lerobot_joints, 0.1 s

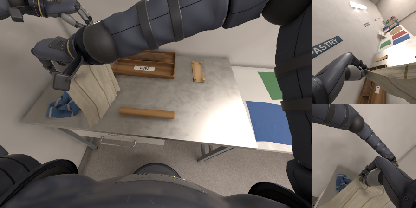R joints 118 -6 -102 99 45 -18 79, 354 318 1217, 9 50 -86, 16 85 51, 0, tips 15 40 125, 20 49 125, 8 48 126, -12 47 122, -27 49 110. L joints 119 60 -124 70 -9 62 99, 606 318 1215, 21 -45 -87, -36 79 -50, 0, tips 17 -49 123, 23 -57 127, 3 -43 124, -13 -47 122, -27 -49 110. Torso joints 768. Base. Head 6 57. Camera 119 8 1466, 54 5 -84, 10 -100 0
{"right_j1.pos": 118.1, "right_j2.pos": -6.4, "right_j3.pos": -102.0, "right_j4.pos": 99.1, "right_j5.pos": 44.5, "right_j6.pos": -18.2, "right_j7.pos": 78.6, "right_grip.pos": 0, "right_thumb_x.pos": 15.1, "right_thumb_y.pos": 40.3, "right_thumb_z.pos": 124.9, "right_index_x.pos": 20.2, "right_index_y.pos": 49.0, "right_index_z.pos": 125.1, "right_middle_x.pos": 7.8, "right_middle_y.pos": 48.1, "right_middle_z.pos": 125.9, "right_ring_x.pos": -12.3, "right_ring_y.pos": 47.0, "right_ring_z.pos": 122.0, "right_little_x.pos": -27.2, "right_little_y.pos": 48.8, "right_little_z.pos": 109.6, "left_j1.pos": 118.8, "left_j2.pos": 60.2, "left_j3.pos": -124.1, "left_j4.pos": 70.1, "left_j5.pos": -8.8, "left_j6.pos": 61.5, "left_j7.pos": 99.5, "left_grip.pos": 0, "left_thumb_x.pos": 17.2, "left_thumb_y.pos": -49.2, "left_thumb_z.pos": 122.8, "left_index_x.pos": 22.7, "left_index_y.pos": -56.8, "left_index_z.pos": 127.5, "left_middle_x.pos": 3.3, "left_middle_y.pos": -43.5, "left_middle_z.pos": 123.8, "left_ring_x.pos": -12.6, "left_ring_y.pos": -46.5, "left_ring_z.pos": 121.9, "left_little_x.pos": -27.4, "left_little_y.pos": -48.8, "left_little_z.pos": 109.6, "t1.pos": 768.1, "forward.pos": 0.0, "left.pos": 0.0, "turn_left.pos": 0.0, "pan.pos": 5.6, "tilt.pos": 57.3}

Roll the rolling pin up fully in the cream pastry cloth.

{"right_j1.pos": 108.1, "right_j2.pos": -3.3, "right_j3.pos": -98.8, "right_j4.pos": 102.9, "right_j5.pos": 41.3, "right_j6.pos": -24.1, "right_j7.pos": 72.0, "right_grip.pos": 0, "right_thumb_x.pos": 19.1, "right_thumb_y.pos": 71.3, "right_thumb_z.pos": 109.9, "right_index_x.pos": 19.3, "right_index_y.pos": 31.9, "right_index_z.pos": 117.5, "right_middle_x.pos": 5.2, "right_middle_y.pos": 38.2, "right_middle_z.pos": 120.3, "right_ring_x.pos": -12.3, "right_ring_y.pos": 47.8, "right_ring_z.pos": 122.0, "right_little_x.pos": -27.5, "right_little_y.pos": 49.2, "right_little_z.pos": 109.6, "left_j1.pos": 116.1, "left_j2.pos": 60.8, "left_j3.pos": -124.2, "left_j4.pos": 73.9, "left_j5.pos": -8.3, "left_j6.pos": 57.2, "left_j7.pos": 97.1, "left_grip.pos": 0, "left_thumb_x.pos": 19.2, "left_thumb_y.pos": -72.4, "left_thumb_z.pos": 109.4, "left_index_x.pos": 19.2, "left_index_y.pos": -33.6, "left_index_z.pos": 117.3, "left_middle_x.pos": 4.7, "left_middle_y.pos": -38.6, "left_middle_z.pos": 120.1, "left_ring_x.pos": -12.6, "left_ring_y.pos": -46.5, "left_ring_z.pos": 121.9, "left_little_x.pos": -27.2, "left_little_y.pos": -49.5, "left_little_z.pos": 109.6, "t1.pos": 768.0, "forward.pos": 0.0, "left.pos": 0.0, "turn_left.pos": 0.0, "pan.pos": 5.6, "tilt.pos": 57.2}
